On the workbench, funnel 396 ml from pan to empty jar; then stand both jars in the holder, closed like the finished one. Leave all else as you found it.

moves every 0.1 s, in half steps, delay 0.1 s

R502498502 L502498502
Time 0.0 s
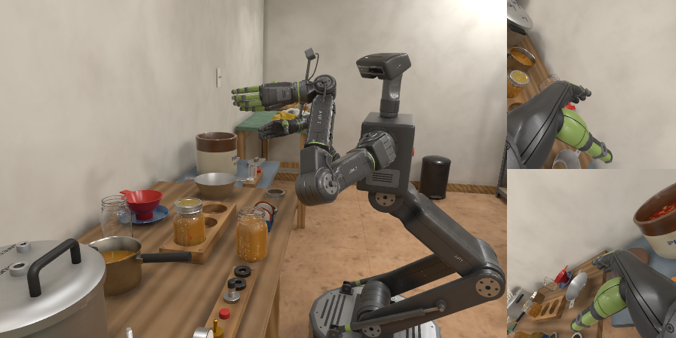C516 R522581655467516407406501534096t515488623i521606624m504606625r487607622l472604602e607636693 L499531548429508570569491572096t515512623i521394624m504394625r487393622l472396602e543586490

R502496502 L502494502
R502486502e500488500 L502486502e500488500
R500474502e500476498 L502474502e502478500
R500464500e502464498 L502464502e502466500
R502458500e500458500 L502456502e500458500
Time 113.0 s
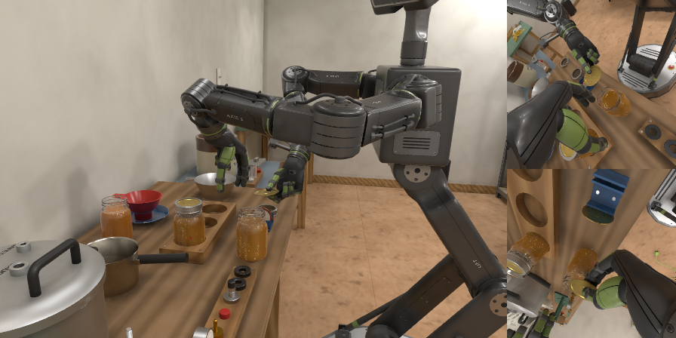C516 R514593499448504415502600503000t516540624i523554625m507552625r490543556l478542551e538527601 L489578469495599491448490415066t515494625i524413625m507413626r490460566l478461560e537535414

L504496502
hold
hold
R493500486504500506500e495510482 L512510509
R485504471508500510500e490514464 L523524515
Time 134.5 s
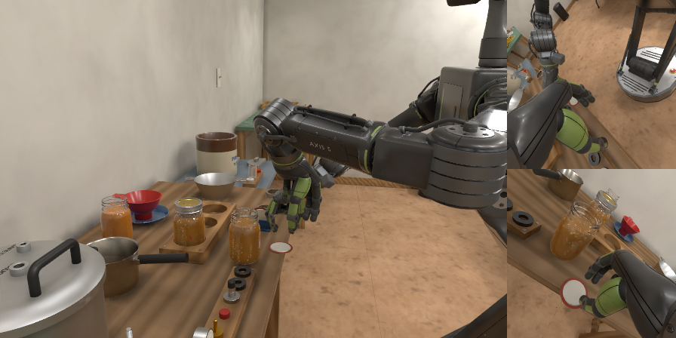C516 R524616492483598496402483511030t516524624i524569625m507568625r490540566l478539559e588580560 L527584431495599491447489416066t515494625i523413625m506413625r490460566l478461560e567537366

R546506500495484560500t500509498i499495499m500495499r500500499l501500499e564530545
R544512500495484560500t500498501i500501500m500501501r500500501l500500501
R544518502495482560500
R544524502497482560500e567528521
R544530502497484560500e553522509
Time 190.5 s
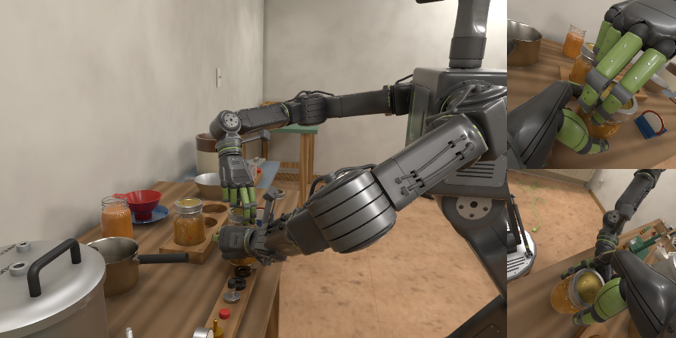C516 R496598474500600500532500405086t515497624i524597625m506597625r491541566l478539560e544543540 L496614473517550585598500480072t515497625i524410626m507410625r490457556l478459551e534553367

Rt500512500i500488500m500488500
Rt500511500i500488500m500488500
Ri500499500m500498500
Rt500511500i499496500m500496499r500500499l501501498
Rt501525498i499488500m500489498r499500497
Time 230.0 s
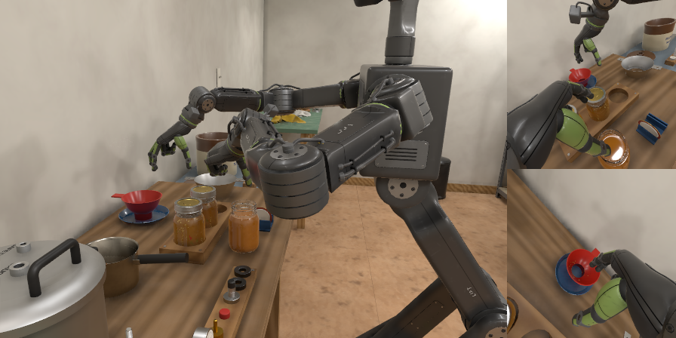C516 R439587538504600499400503493089t515495624i524599625m506598626r490541566l479539559e526542584 L488579490513589543582515445087t515504625i524402626m506402626r490460566l479461560e517548381

L477482483505506512500e524544497
L475484475507506512500e530544494
L472484465505504512500e534542492
L472486459505502512500e536540492
L472488453503502514500e538538492
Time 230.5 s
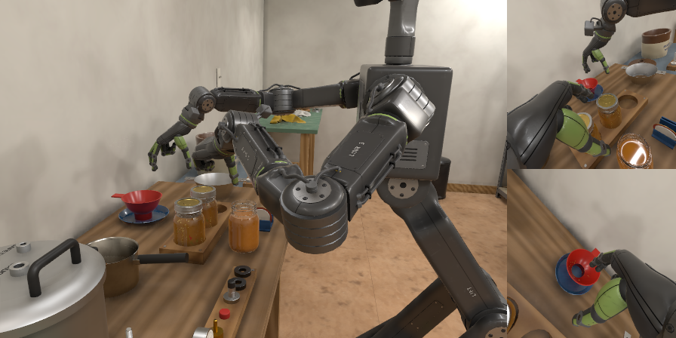C516 R439587538504600499400503493089t515495624i524599625m506598626r490541566l479539559e526542584 L480575484506588547577526441087t515504625i524402626m506402626r490460566l479461560e524559379

L471492445501500514500e540536492
L473494439501498514500e542532492
L475496435499498514500e544528490
L476496429499496516500e546524490
L480498427497496516500e546522490
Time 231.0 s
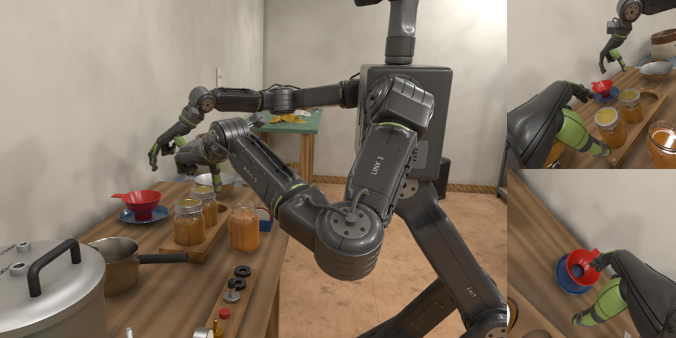C516 R439587538504600499400503493089t515495624i524599625m506598626r490541566l479539559e526542584 L472573467494588548573537442087t515504625i524402626m506402626r490460566l479461560e536568377

L484500425495496514500e544518492
L488500425495496514500e542514492
L490500424493494514500e542510492
L494500426491494512500e538508492
L498498430491496512500e536504492
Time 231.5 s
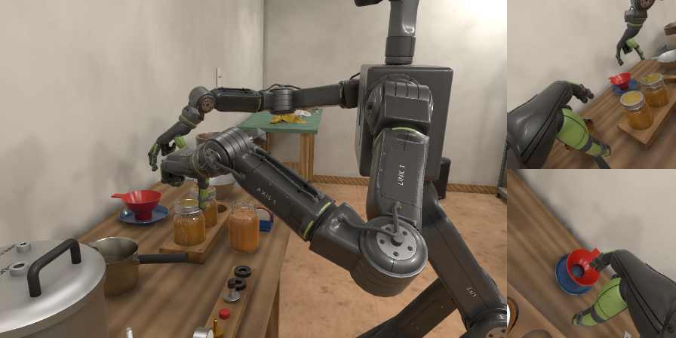C516 R439587538504600499400504493089t515495624i524599625m506598626r490541566l479539559e526542584 L466574446479588543570544443087t515504625i524402626m506402626r490460566l479461560e549573373

L501500434493496510500
L501498440493496510500
L503498446490496508500
L504496452490496508500
L504496460492498506500
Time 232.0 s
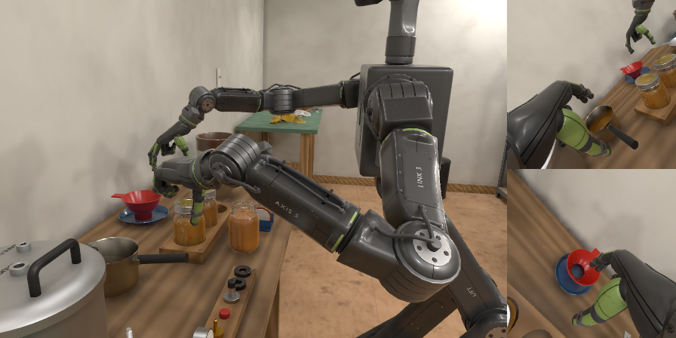C516 R439587538504600499400503493089t515495624i524599625m506598626r490541566l479539559e526542584 L466574428469588535567546442087t515504625i524402626m506402626r490460566l479461560e559573371

L506496468494498506500e516494493
L505496476496498504500
L505496484496498502500
L504496492
hold
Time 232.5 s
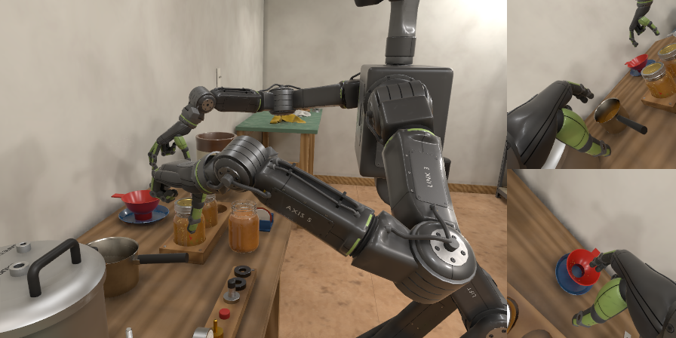C516 R439587538504600499400503493089t515495624i524599625m506598626r490541566l479539559e526542584 L466574421465588531566547442087t515504625i524402626m506402626r490460566l479461560e563573370

hold
R506496500500498500500t500502500i500499500m500499500
R520486497498490500500t500513500i500488500m500489500
R536474494498482498500t500513500
R556462489496470498500t500512500i500489500m500489500
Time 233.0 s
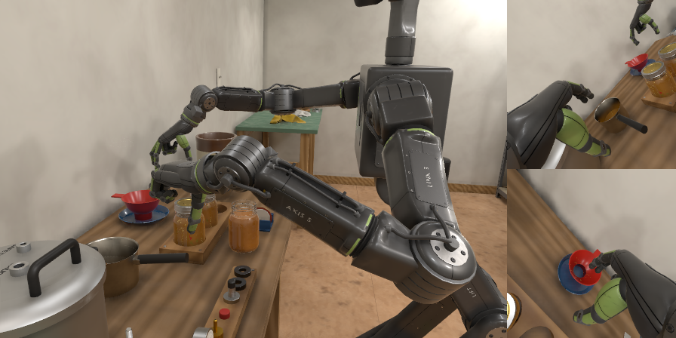C516 R442585538504600499401504488074t515503624i524591626m506591626r490541566l479539559e527542585 L466574421465588531567547442087t515504625i524402626m506402626r490460566l479461560e563573370

R571456484494460498500t500512500i500488500m500488500
R585464482494450496500t500512500i500488500m500488500
R595478477494444494500t500510500i500488500m500488500
R601492475492442494500t500509500i500495500m500494500e534506536
R601504475492442494500t500502500i500495500m500495500
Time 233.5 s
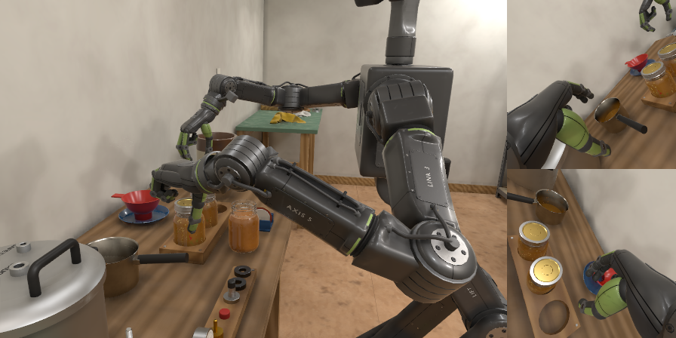C516 R463577532507600497415505447038t515520624i524573626m506573626r490541566l479539559e535542596 L466574421465588531566547442087t515504625i524402626m506402626r490460566l479461560e563573370

R601514475492442494500t500502500
R601526475494442494500t500502499i500497499m500497499
R599540475494444494500t501512498i499494499m500494498r500500498l500500498
R595550475492446494500t500503500i500498500m500498500r500499500l501500500
R579554480494454494500t500507499i500496500m500496499r500500499l500500499
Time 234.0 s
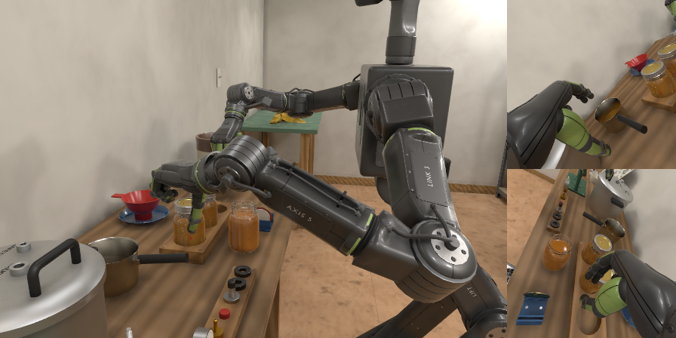C516 R488583525513599496449503414027t516526624i523568625m506568625r490541565l478539559e543547603 L466574421465588531567547442087t515504625i524402626m506402626r490460566l479461560e563572370

R563554485496462496500t499495501i500503501m500503501r500500502l500500501
R548544490496472498500r500500501
R534530492498482498500i500503500e506512500
R518516497498490498500e500502500
hold
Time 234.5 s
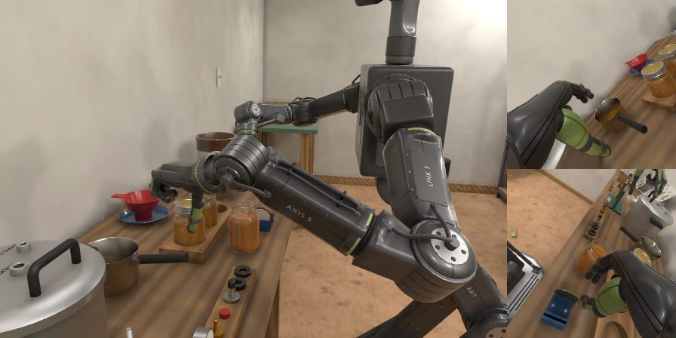C516 R504596521517599497480500402029t515525624i523569625m506569625r490540566l478539559e547555603 L466574421465588531567547442087t515504625i524402626m506402626r490460566l479461560e563572370

R502498502
hold
hold
hold
hold
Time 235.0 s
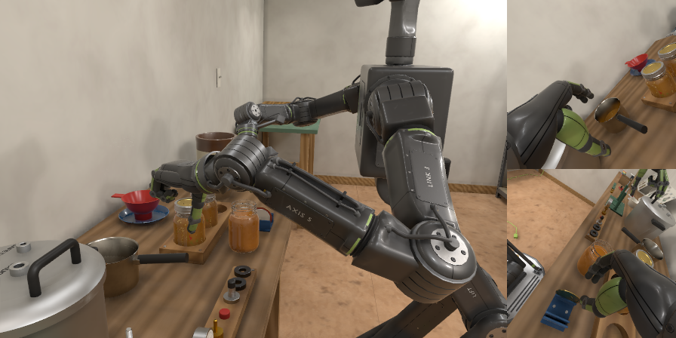C516 R504596521517598496481499402030t515525624i523569625m506569625r490540566l478539559e547555603 L466574421465588531566547442087t515504625i524402626m506402626r490460566l479461560e563573370

R500500504
hold
hold
hold
R506514500t500501500i500499500m500499500
